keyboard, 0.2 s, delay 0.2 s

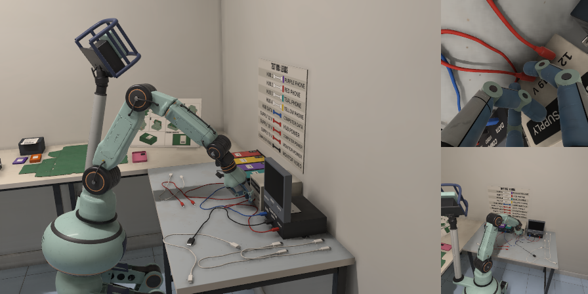R 85 682 1469, 40 91 11, 88 -42 23, 31, tips 0 28 100, 19 11 147, -18 11 146. Base. Camera 710, -1 30 95, 100 2 0

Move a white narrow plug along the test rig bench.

> a3 r14 s1 x13 thumb 0 -43 29 index 2 1 -11 middle -3 2 -11
